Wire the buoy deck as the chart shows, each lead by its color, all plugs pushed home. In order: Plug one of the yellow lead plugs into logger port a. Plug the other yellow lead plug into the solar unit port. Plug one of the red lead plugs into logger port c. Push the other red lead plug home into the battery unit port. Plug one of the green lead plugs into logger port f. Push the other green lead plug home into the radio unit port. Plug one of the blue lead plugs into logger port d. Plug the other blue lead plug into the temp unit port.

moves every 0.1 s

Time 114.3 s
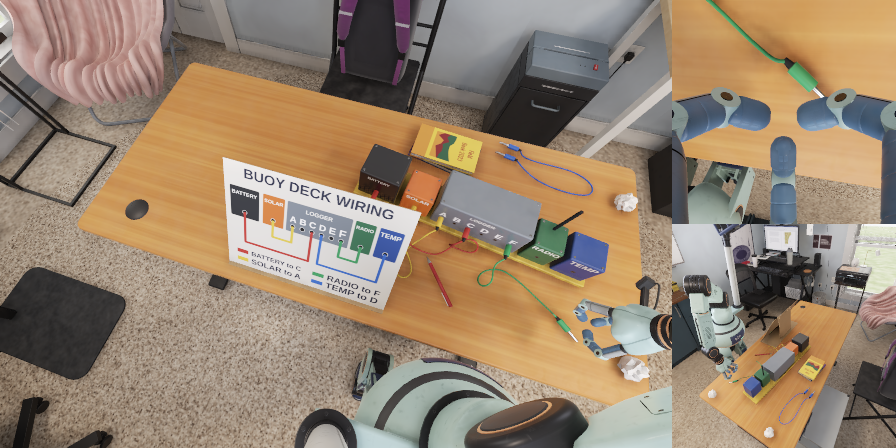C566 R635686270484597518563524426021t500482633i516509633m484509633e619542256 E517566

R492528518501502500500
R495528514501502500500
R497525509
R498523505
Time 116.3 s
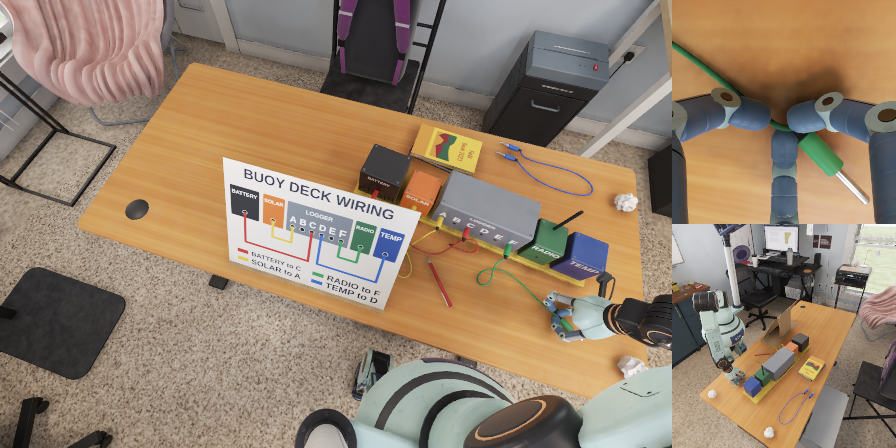C566 R633705277484597519562525425009t500481633i508504633m491505633e626558264 E517566

Ri487493488m513492488
Ri486496487m514495487
Ri485499487m515497487
Rm514498488
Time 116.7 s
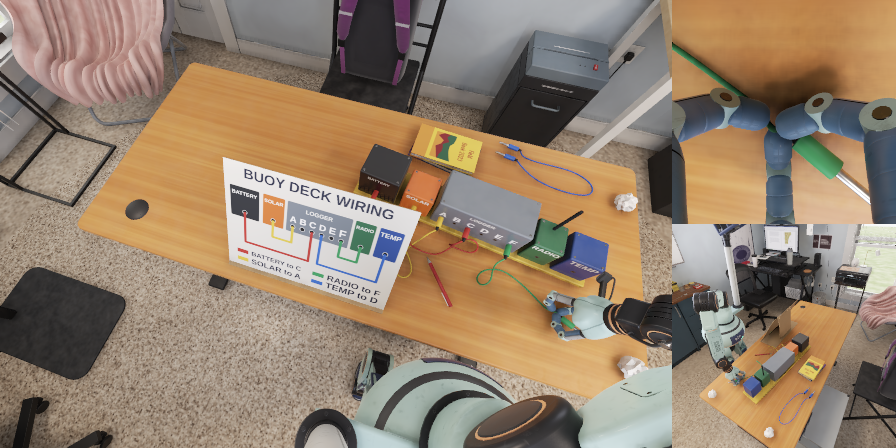C566 R633705277484597519562525425006t500481632i507500628m492500628e626558264 E517566

Ri486500489m514499489
hold
hold
R500492500
R500484500500498500500
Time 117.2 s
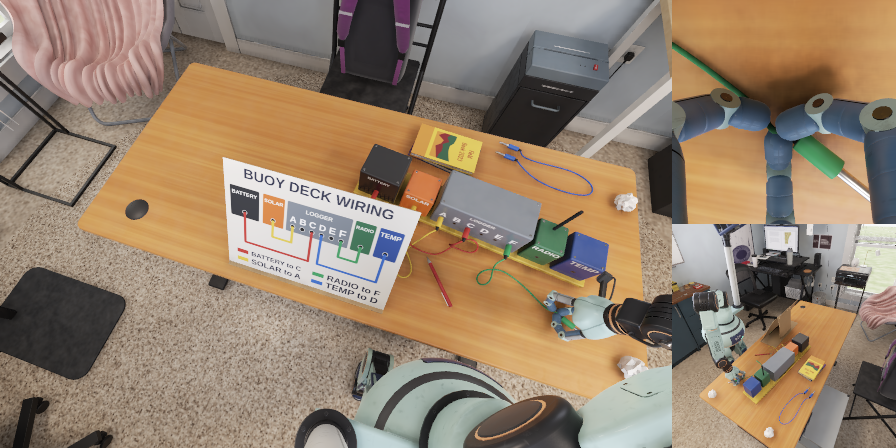C566 R633704277484597519562525425006t500482632i507500627m492500628e625557264 E517566

R499481501500490499500
R499482502501481498500
R499483505502475498500
R498483506502471498500
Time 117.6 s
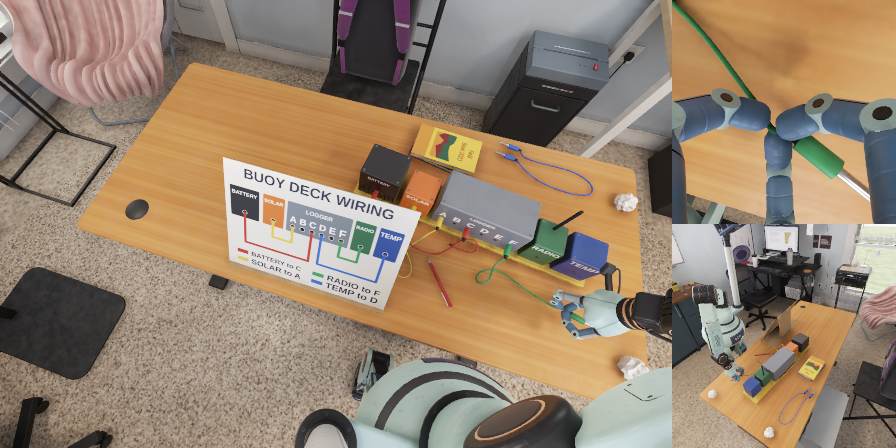C566 R633695278482597517579524443006t500482632i507500627m492500628e622550264 E517566

R498483506503469497500
R498483506504468498500
R497484506504467499500
R498484507504467499500
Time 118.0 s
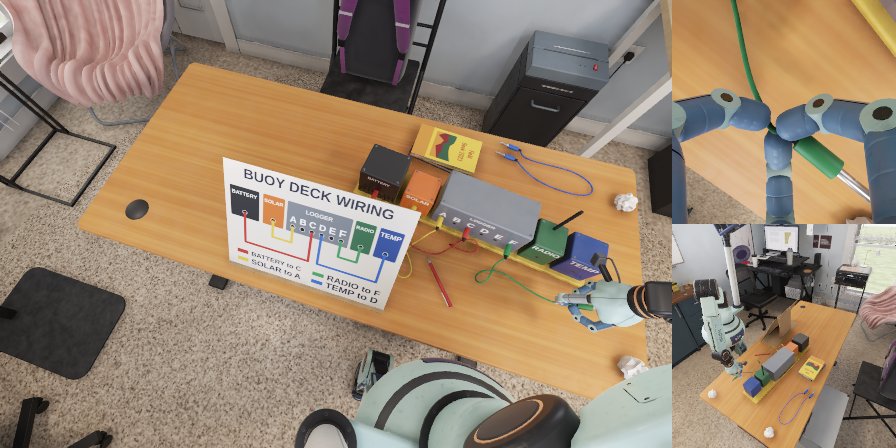C566 R632688281478597512597523488006t500482632i507500627m492500628e617545265 E517566

R498485507504467499500
R498486507504467500500
R498488507504468501500
R498488508504468501500
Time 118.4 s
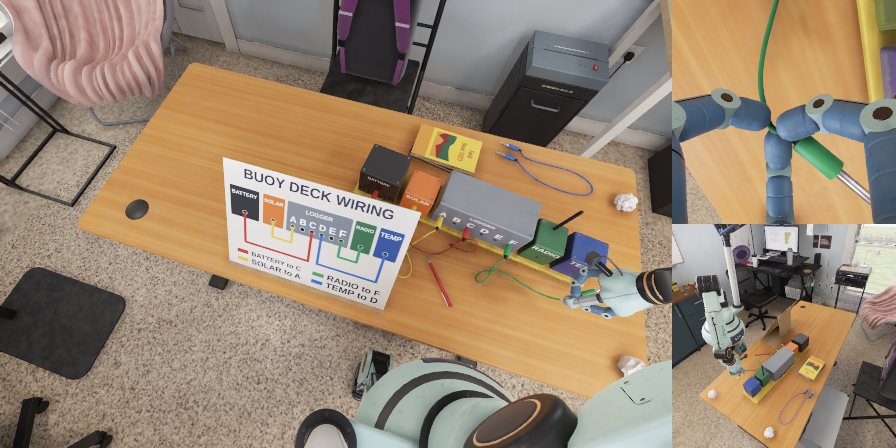C566 R631682284474596507590522537006t500482632i507500627m492500628e614542266 E517566

R498489509504467501500
R499491508503468502500
R500494508503469503500
R500497508503471503500
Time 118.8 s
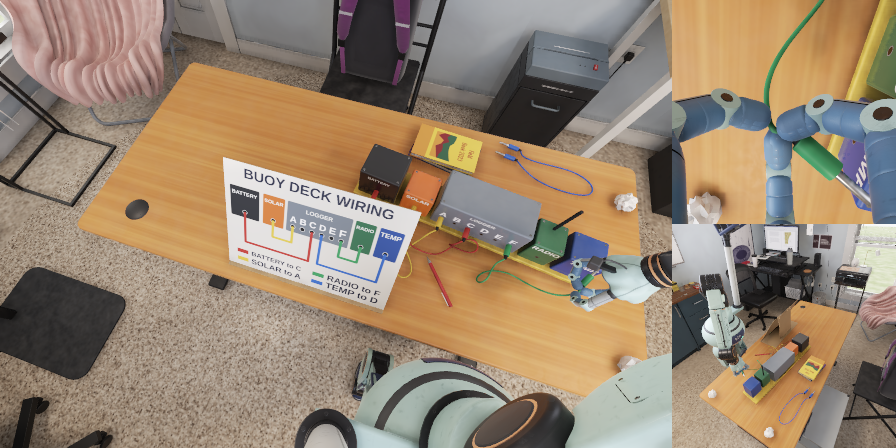C566 R630678287470595498561521577006t500482632i506500627m492500628e612542270 E517566

R500500507502475503500
R500502506501480502500
R500502503500489501500
hold
